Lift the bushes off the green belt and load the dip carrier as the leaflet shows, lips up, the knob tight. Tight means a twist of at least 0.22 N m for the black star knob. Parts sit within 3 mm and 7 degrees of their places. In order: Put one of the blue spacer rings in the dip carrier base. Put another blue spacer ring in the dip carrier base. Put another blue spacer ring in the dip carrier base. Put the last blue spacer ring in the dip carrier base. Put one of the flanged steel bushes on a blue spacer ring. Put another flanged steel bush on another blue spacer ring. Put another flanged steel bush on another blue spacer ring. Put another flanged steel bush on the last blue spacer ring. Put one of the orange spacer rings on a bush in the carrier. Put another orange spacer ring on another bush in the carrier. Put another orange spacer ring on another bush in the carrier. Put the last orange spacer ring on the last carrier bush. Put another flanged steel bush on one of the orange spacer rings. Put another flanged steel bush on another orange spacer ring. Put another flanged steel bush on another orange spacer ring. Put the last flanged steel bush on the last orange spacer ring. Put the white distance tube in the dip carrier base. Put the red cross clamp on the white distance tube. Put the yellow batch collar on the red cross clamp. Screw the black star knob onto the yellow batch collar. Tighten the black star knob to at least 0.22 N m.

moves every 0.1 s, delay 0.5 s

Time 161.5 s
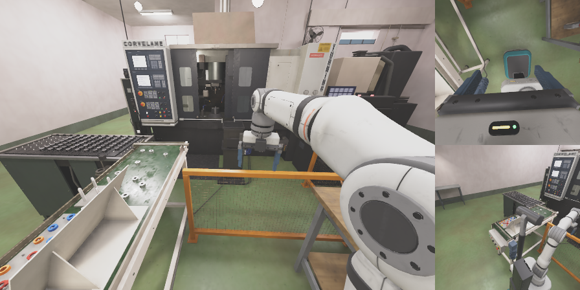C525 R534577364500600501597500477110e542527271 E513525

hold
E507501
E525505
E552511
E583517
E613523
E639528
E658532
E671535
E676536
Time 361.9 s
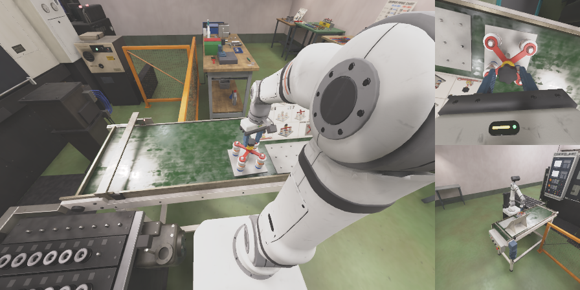C548 R535619358500600501408500461048e533518275 E494548

R500500500500440500500
R500500500500439500500
R500499499500439500500
R501500500500439501500
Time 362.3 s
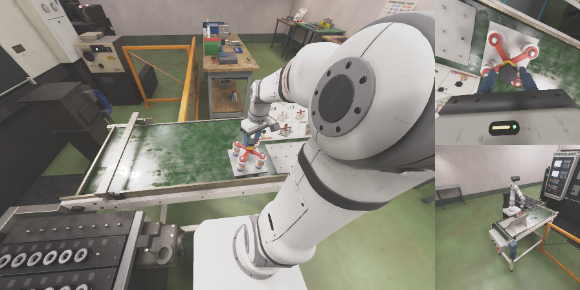C548 R535619358500600500425500434048e533518275 E494548

R500500500500439501500
R500500500500438500500
R500499500500438500500
R500500500500439500500
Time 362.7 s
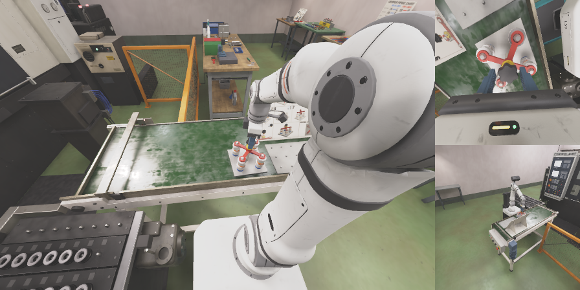C548 R535619358500600500499500400048e533518275 E494548

R500500500499439500500
R500500500500439500500
R500500500500439500500
R500500499500439500500
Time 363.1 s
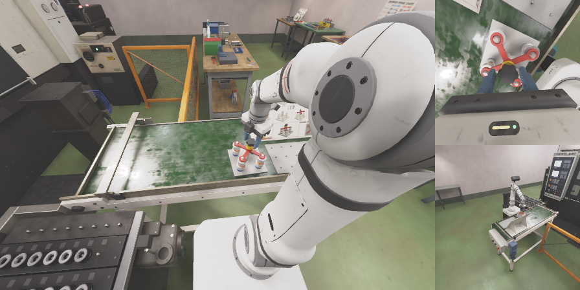C548 R535619358500600501575500434048e533518275 E494548

R500500500500438500500
R500500500500439500500
R500500500500439500500
R500500500500439500500
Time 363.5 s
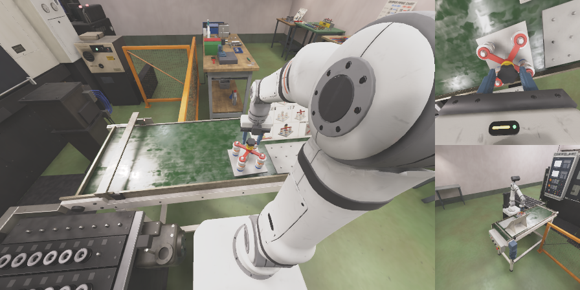C548 R535619358500600500599500513048e533518275 E494548

R500499500500439500500
R500499500500439500500
R500500500500438500500
R500500500499440500500
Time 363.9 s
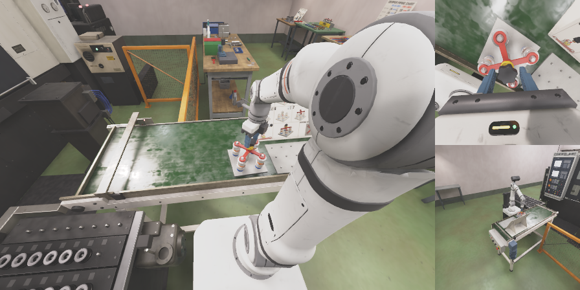C548 R535619358500600500555500583048e533518275 E494548

R500500500499451500500
R500500500500464501500
R500500500500480501500
hold
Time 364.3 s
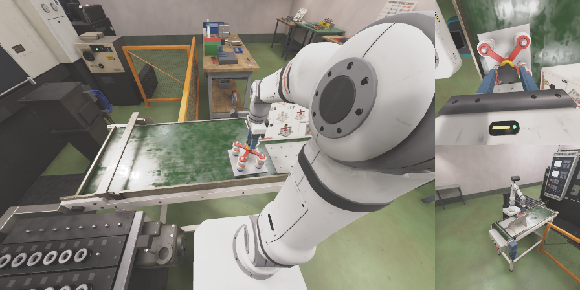C548 R535619358500600500473500596048e533518275 E494548

hold
hold
hold
R500500500500500500460
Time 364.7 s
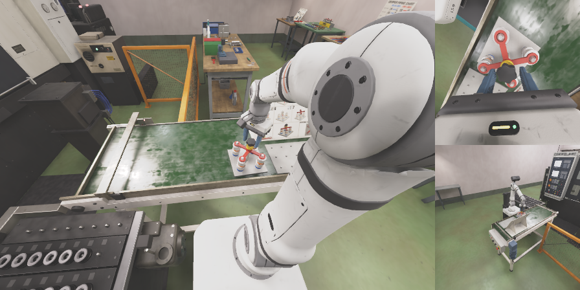C548 R535619358500600500421500562048e533518275 E494548

R500500500500500500460
R500500500500500500460
hold
R500500500500500500460
hold
R499500501501510500500
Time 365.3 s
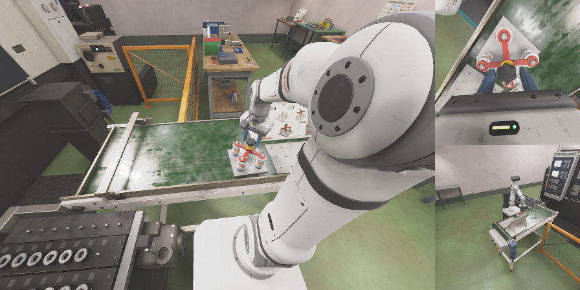C548 R535619358500600500420500560048e533518276 E494548

R499500501501526500500
R499500501500543500500
R499500501500554499500
R499500501500560499500
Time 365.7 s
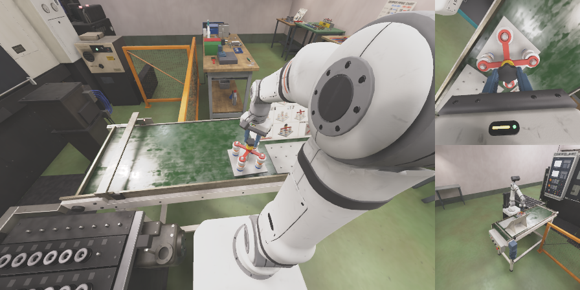C548 R535619358500600499420500560035e533518276 E494548

R499500501500562499500
R499500501500562499500
R499500501500562499500
R499500501500562499500
